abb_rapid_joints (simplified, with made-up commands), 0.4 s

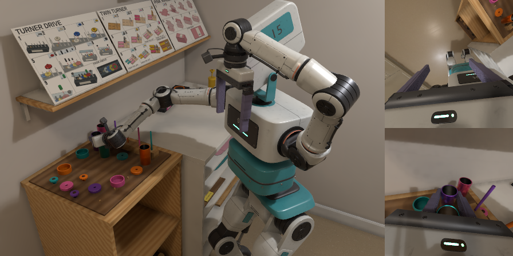R joints 85 42 -105 72 29 -97 -66, 601 -542 77, 21 -90 -39, -97 -23 0, 49. L joints 162 29 -108 91 -27 109 -117, 275 133 425, 0 0 -100, 0 -100 0, 128. Torso joints 319. Base. Camera 755 893 876, -37 -80 -48, -91 42 0
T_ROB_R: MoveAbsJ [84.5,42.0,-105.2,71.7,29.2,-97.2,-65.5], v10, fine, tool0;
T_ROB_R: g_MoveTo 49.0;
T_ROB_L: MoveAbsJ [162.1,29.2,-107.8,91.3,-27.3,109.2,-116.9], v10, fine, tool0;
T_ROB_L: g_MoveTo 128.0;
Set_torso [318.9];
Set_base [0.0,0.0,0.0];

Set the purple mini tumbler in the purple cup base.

T_ROB_R: MoveAbsJ [87.6,44.3,-104.4,75.6,29.3,-98.9,-68.5], v80, fine, tool0;
T_ROB_R: g_MoveTo 38.2;
T_ROB_L: MoveAbsJ [162.2,29.3,-107.7,91.4,-27.3,109.2,-116.8], v10, fine, tool0;
Set_base [0.0,-0.1,0.0];
